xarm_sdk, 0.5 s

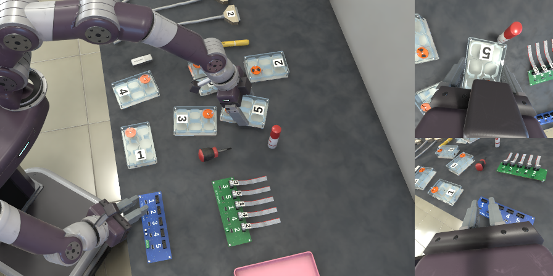R 454 100 889, 22 81 -54, 97 -26 1, 24. L 552 472 892, 41 12 -90, 31 -95 1, 79. Camera 783 -156 2027, -22 39 -89, 87 49 1
right.set_servo_cartesian([454.2, 99.7, 888.7, 178.9, -57.2, 75.9])
right.set_gripper_position(215)
left.set_servo_cartesian([552.2, 472.3, 891.8, 179.5, -25.4, 18.1])
left.set_gripper_position(716)

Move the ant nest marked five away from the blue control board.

right.set_servo_cartesian([454.2, 99.7, 888.6, 179.0, -57.2, 75.9])
left.set_servo_cartesian([577.5, 532.0, 859.3, 179.7, -26.1, 26.2])
left.set_gripper_position(615)
